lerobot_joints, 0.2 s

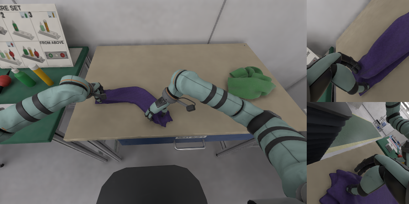R joints 49 37 -45 111 108 -92 -11, 378 -34 151, -1 0 -100, -26 97 0, 37, tips 13 15 105, 18 64 105, 3 64 105. L joints 43 59 -43 119 61 -94 93, 496 227 152, 0 0 -100, -100 -7 0, 35, tips 13 -15 104, 18 -64 105, 4 -63 105. Torso joints 238. Base. Head -3 49. Camera 138 -3 630, 55 -3 -83, -5 -100 1
{"right_j1.pos": 49.1, "right_j2.pos": 37.0, "right_j3.pos": -45.0, "right_j4.pos": 110.6, "right_j5.pos": 108.1, "right_j6.pos": -92.0, "right_j7.pos": -10.9, "right_grip.pos": 46, "right_thumb_x.pos": 12.9, "right_thumb_y.pos": 14.6, "right_thumb_z.pos": 104.5, "right_index_x.pos": 17.7, "right_index_y.pos": 64.4, "right_index_z.pos": 105.4, "right_middle_x.pos": 3.4, "right_middle_y.pos": 63.9, "right_middle_z.pos": 105.2, "left_j1.pos": 42.7, "left_j2.pos": 59.0, "left_j3.pos": -43.2, "left_j4.pos": 118.9, "left_j5.pos": 61.5, "left_j6.pos": -93.9, "left_j7.pos": 93.2, "left_grip.pos": 44, "left_thumb_x.pos": 12.9, "left_thumb_y.pos": -15.2, "left_thumb_z.pos": 104.4, "left_index_x.pos": 17.8, "left_index_y.pos": -63.7, "left_index_z.pos": 104.9, "left_middle_x.pos": 3.6, "left_middle_y.pos": -62.9, "left_middle_z.pos": 105.1, "t1.pos": 237.8, "forward.pos": 0.0, "left.pos": 0.0, "turn_left.pos": 0.0, "pan.pos": -2.9, "tilt.pos": 48.7}

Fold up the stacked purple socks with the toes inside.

{"right_j1.pos": 49.1, "right_j2.pos": 37.0, "right_j3.pos": -45.0, "right_j4.pos": 110.6, "right_j5.pos": 108.1, "right_j6.pos": -92.0, "right_j7.pos": -10.9, "right_grip.pos": 45, "right_thumb_x.pos": 13.0, "right_thumb_y.pos": 14.4, "right_thumb_z.pos": 104.8, "right_index_x.pos": 17.7, "right_index_y.pos": 64.4, "right_index_z.pos": 105.4, "right_middle_x.pos": 3.4, "right_middle_y.pos": 64.5, "right_middle_z.pos": 105.4, "left_j1.pos": 42.7, "left_j2.pos": 59.0, "left_j3.pos": -43.2, "left_j4.pos": 118.9, "left_j5.pos": 61.5, "left_j6.pos": -93.9, "left_j7.pos": 93.2, "left_grip.pos": 45, "left_thumb_x.pos": 12.8, "left_thumb_y.pos": -14.7, "left_thumb_z.pos": 104.4, "left_index_x.pos": 17.3, "left_index_y.pos": -63.7, "left_index_z.pos": 104.9, "left_middle_x.pos": 3.8, "left_middle_y.pos": -64.2, "left_middle_z.pos": 105.0, "t1.pos": 237.7, "forward.pos": 0.0, "left.pos": 0.0, "turn_left.pos": 0.0, "pan.pos": -3.0, "tilt.pos": 48.8}
